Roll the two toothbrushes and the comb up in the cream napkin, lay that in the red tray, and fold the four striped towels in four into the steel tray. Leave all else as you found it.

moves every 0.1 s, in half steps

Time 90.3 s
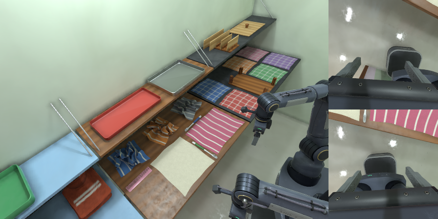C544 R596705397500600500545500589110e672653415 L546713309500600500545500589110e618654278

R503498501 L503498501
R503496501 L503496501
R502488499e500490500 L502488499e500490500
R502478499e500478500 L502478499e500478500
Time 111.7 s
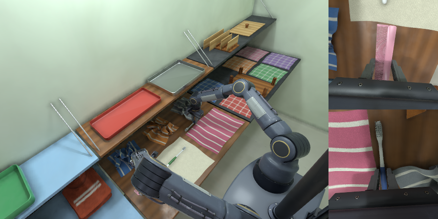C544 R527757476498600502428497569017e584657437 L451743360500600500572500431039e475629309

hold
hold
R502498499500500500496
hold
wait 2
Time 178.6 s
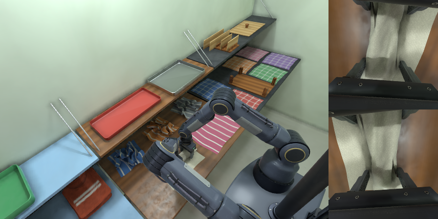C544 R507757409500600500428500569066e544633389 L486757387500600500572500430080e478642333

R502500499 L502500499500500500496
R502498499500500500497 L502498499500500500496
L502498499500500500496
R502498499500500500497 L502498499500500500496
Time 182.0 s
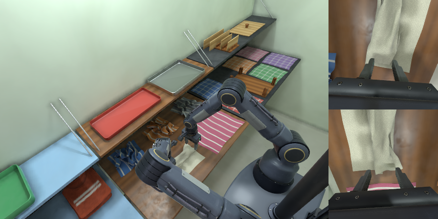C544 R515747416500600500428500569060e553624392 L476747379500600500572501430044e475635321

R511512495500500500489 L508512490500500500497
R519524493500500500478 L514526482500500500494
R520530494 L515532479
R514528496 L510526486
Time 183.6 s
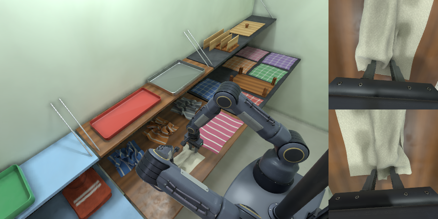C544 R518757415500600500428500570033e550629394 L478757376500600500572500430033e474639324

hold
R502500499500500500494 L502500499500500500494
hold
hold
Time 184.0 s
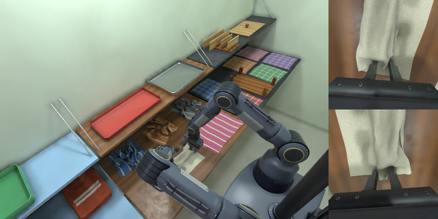C544 R518757415500600500428500570027e550629394 L478757376500600500572500430027e474639324

hold
R502498499500500500495 L502498499500500500495
hold
hold
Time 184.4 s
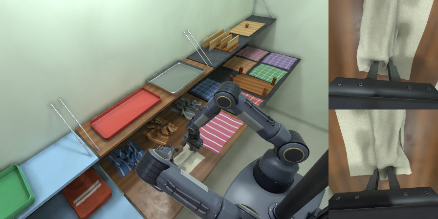C544 R518757415500600500428500570022e550629394 L478757376500600500572500430022e474639324

hold
hold
hold
hold
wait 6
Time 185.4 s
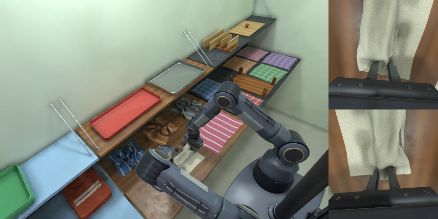C544 R518757415500600500428500570022e550629394 L478757376500600500572500430022e474639324

hold
hold
hold
hold
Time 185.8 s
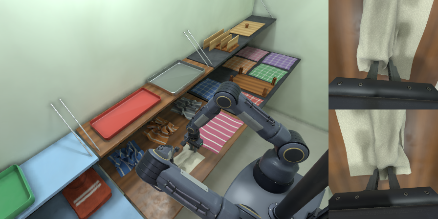C544 R518757415500600500428500570022e550629394 L478757376500600500572500430022e474639324

hold
hold
hold
hold
hold
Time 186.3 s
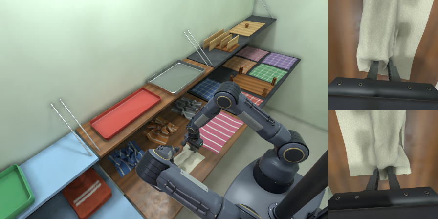C544 R518757415500600500428500570022e550629394 L478757376500600500572500430022e474639324

hold
hold
hold
hold
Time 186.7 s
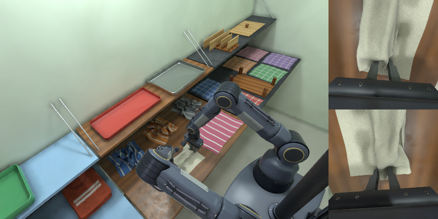C544 R518757415500600500428500570022e550629394 L478757376500600500572500430022e474639324

hold
hold
hold
hold
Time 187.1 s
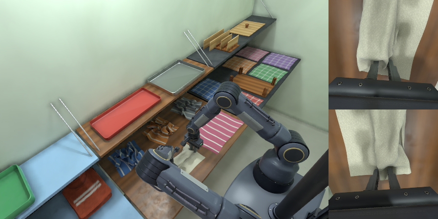C544 R518757415500600500428500570022e550629394 L478757376500600500572500430022e474639324

hold
hold
hold
hold
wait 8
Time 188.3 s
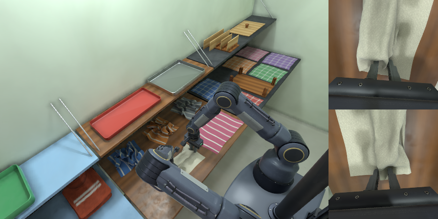C544 R518757415500600500428500570022e550629394 L478757376500600500572500430022e474639324

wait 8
R502498499500500500494 L502498499500500500494
hold
hold
hold
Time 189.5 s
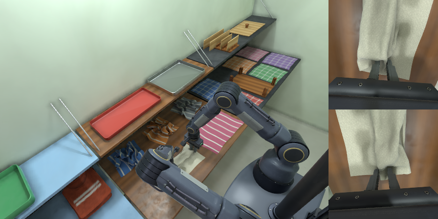C544 R518757415500600500428500570016e550629394 L478757376500600500572500430016e474639324

hold
hold
R503500498500500500495 L502498499500500500495
hold
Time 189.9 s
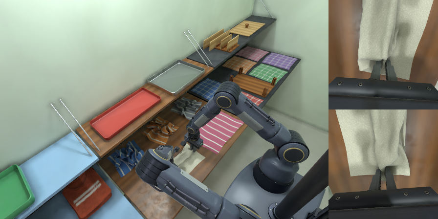C544 R518757415501600500428500570011e550629394 L479757376500600500572500430011e474639324

hold
L502500499
hold
hold
L502498499
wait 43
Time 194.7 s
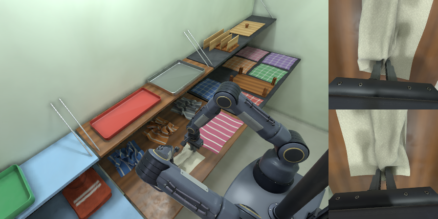C544 R518757415501600500428501570011e550629394 L479757376500600500572500430011e474639324

R502498499501500502497 L502498499500500500497
R502498499501500502497 L502498499500500500497
R502498499500500500497 L502498499501500502497
R503498501500500500497 L502500499501500502497
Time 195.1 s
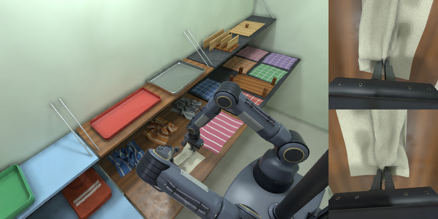C544 R518757415500600500428500570006e550629394 L479757375500600500572501430006e474639324

R503500501500500500497
hold
R502500499500500500505
hold
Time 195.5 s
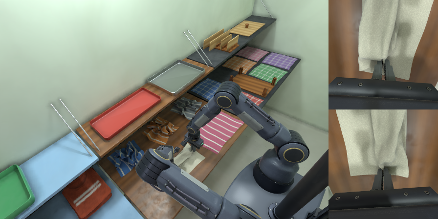C544 R518757415500600500428500570003e550629394 L479757375500600501572501430006e474639324

hold
L502498499
hold
R500498500
hold
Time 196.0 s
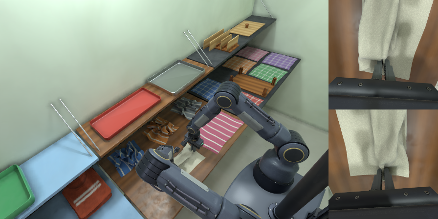C544 R518757415500600500428500570006e550629394 L479757375500600501572501430006e474639324

hold
hold
hold
hold
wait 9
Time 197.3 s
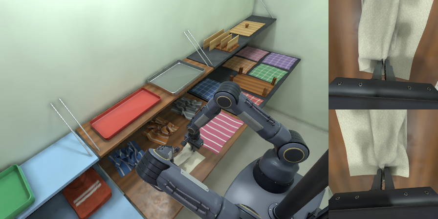C544 R518757415500600500428500570006e550629394 L479757375500600501572501430006e474639324

hold
hold
hold
hold
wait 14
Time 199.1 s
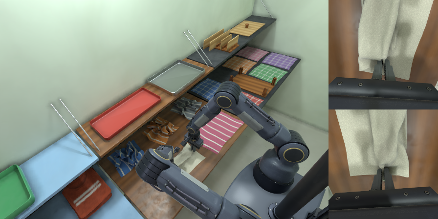C544 R518757415500600500428500570006e550629394 L479757375500600501572501430006e474639324

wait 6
R502498499500500500495 L502498499500500500495
hold
hold
hold
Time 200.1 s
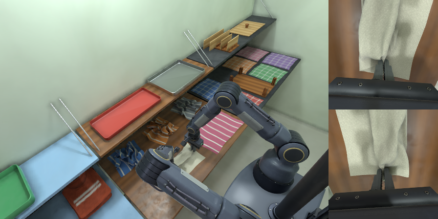C544 R518757415500600500428500570006e550629394 L479757375500600500572500430002e474639324

R502500499
hold
hold
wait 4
R502492499 L502492499
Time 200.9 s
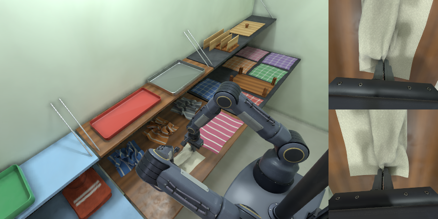C544 R518757415500600500428500570003e550629394 L479757375500600500572500430002e474639324

R502484499 L502484499
R500478500 L500480500
R499478503 L501480502
R498480504 L499478503
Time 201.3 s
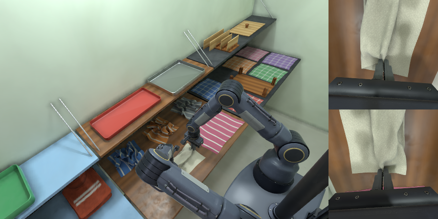C544 R518753415500600500428500570003e551627393 L478753376500600500572501430002e474637322

R498478504 L499476503
R496476505 L497476502
R494474506 L493474504
R492474510 L489474509
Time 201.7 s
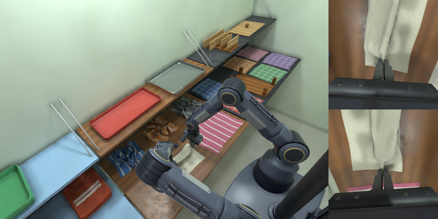C544 R517748417500600500428500570003e553624393 L477748377500600501572501430002e475635321

R488472515e502494496 L486474511
R486474516 L484474512
R485478514 L486476511
R486482516 L485480514
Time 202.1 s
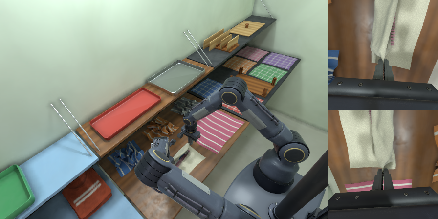C544 R514743420500600500428500570003e554623392 L474743379500600500572500430002e475634319

R487484517 L485484514
R485488517 L485488517
R483488515 L485488517
R480490517 L481490519
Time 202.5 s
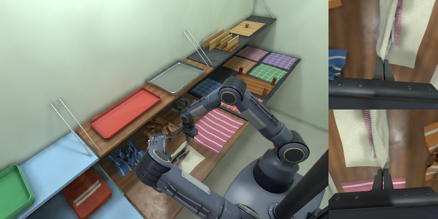C544 R510741423500600500428500570003e554624393 L470741383500600500572500430002e475635320

R483492518 L483492518
R490496511 L490496511
hold
hold
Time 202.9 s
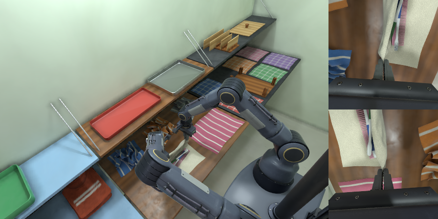C544 R508740426500600500428500570003e553625394 L468740385500600500572500430002e474636321

hold
R491502508501500502500 L489502509501500502500
R481506519503500505500 L479506520502500503500
R477512524505500504500 L475512525503500505500
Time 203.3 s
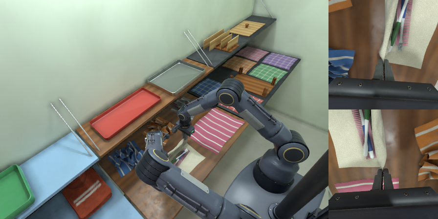C544 R506741428499600501428498570003e552627395 L465741388499600501572502430002e474637322

R478514521506500506500 L479514523506500506500
R479514520506500506500 L479514520506500506500
R483516518504500507500 L480516517506500506500
R483524518503500505500 L481522519506500506500
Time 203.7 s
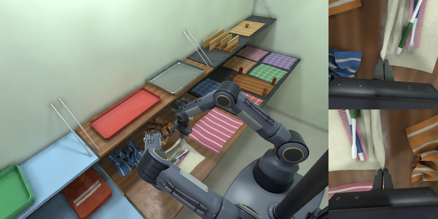C544 R501745432495600505428493569003e550631397 L461745392495600505571507430002e474641325

R482530516505500504500 L481530519506500506500
R483536515506500506500 L483536518505500504500
R486538516506500506500 L483538515503500505500
R490532511504500507500 L487532513504498507500e495530510
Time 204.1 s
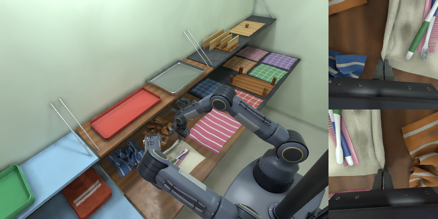C544 R498752435492599508429489569003e547637399 L458752395492599507571511431002e473647328

R493520507503500505519 L492522510506500506520e494522506
R498510504 L497510502504500502500
L500502500
hold
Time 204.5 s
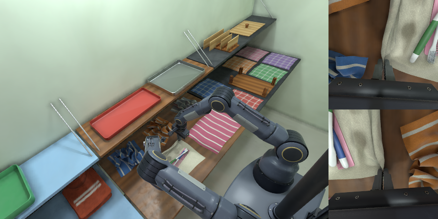C544 R497755436490599509429487569008e546639399 L456755396490599510571514431012e472649329

hold
hold
R503496498501500502509 L502496499500500500509
R504484495 L503482498
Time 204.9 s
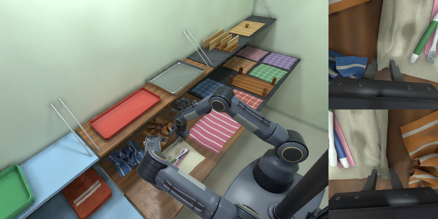C544 R497755436490599509429486569031e546639399 L456755396490599510571514431031e473649329

R504468495500500500509 L506468494500500500509
R507458493 L509458492
R511460491500500500508e508472483 L513460490500500500511
R512472485498500497500e504480483 L518472491499500498500
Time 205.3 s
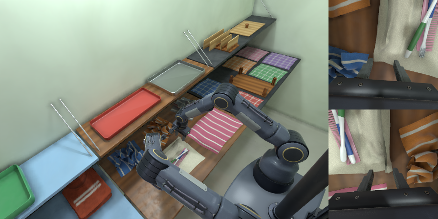C544 R498748435490599509429486569048e549633397 L458748395490599510571514431051e473643326

R512484478496500493507 L526486489495500496512
R514494465493500493500 L539494487493500493500
R515496455493500493508 L551494487493500493511
R516496443493500493500 L565494487493500493500
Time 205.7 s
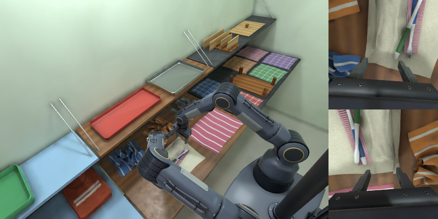C544 R501746429494600505428492569063e549631394 L465746393494600506572508431075e475641326

R517496433493500493507 L574496487493500493511
R517496426494500494500 L585498485493500493500
R515498427494500494500 L585498485493500493500
R513498449 L559498489
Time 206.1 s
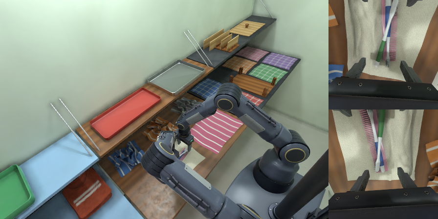C544 R504745413500600501428499570070e548627388 L483745390500600501572501431086e478637329

R507498481 L521498496
hold
hold
R502516499499500498495 L500514496500500500497
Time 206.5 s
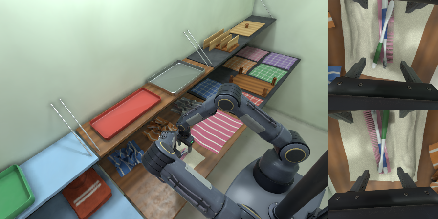C544 R504745412500600500428500570070e548626387 L484746390500600500572500431086e479636329

R502530499 L499530494500500500495
R502538499500500500500 L497538495
R502532499501500502495 L498534497
R502530499 L500528496
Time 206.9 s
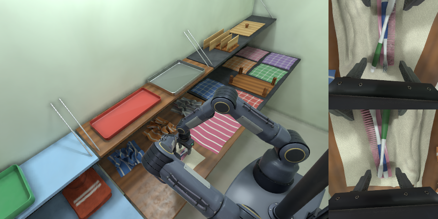C544 R504753412500600500428500570059e546631389 L483753389500600500572500431081e478640331

R502526499 L501526497
R502522499 L502522499
R502514499500500500496 L500516500500500500495
R502506499
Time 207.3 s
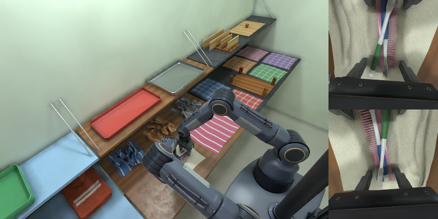C544 R504757412500600500428500570055e544634390 L483757389500600500572500431081e478643333

R503502498500500500496 L498502501
L499498503
R505498497500500500496 L499498503500500500495
R504498495
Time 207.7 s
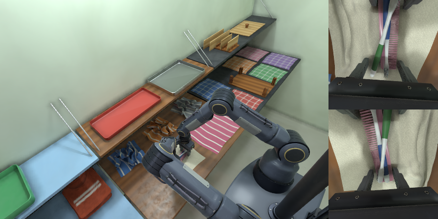C544 R505757412500600500428500570047e544634390 L482757389500600500572500431072e477644333

R504498495500500500496 L500498500501500502495
L498498501
R505498497 L499498503500500500495
hold
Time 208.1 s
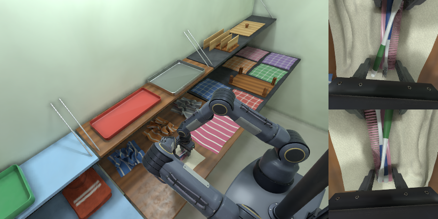C544 R505757411500600500428500570044e544634389 L482757390500600500572500431062e477644333

L502500499500500500495
hold
L502498499500500500495
hold
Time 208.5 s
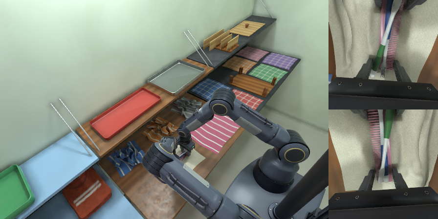C544 R505757411500600500428500570044e544634389 L482757390500600500572500431052e477644333

L500498500500500500495
hold
L502498499500500500495
hold
